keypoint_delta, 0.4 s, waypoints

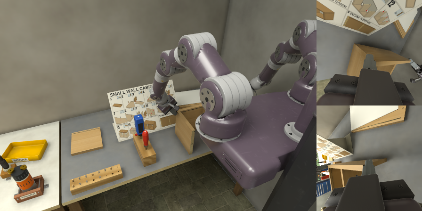R 446 690 1051, -65 73 22, 76 57 32, 0. L 82 692 917, 43 83 35, 72 -55 42, 0. Base. Camera 1659, -1 57 82, 100 2 0

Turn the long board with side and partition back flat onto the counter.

R513502495501503490501504489 L496504480500496505500497506 B500500500
